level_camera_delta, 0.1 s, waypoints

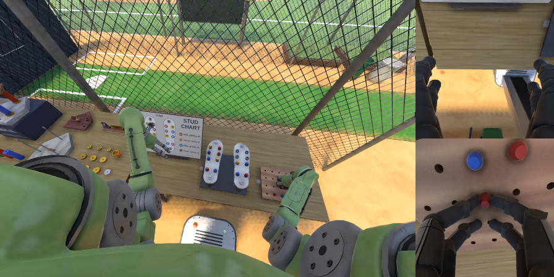R 467 876 253, 5 99 13, -94 0 33, 14, tips 18 -14 147, 18 16 147, -18 14 146, -18 -12 147. L -282 631 349, 0 100 0, 98 0 -18, 126, tips 18 74 147, 18 -74 147, -18 -74 147, -18 74 147. Base. Camera 917, 0 82 57, 100 0 0

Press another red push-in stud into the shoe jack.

R500500500500500501503t500498500i500501500m500496501r500505500 L500500500500500500500 B500500500
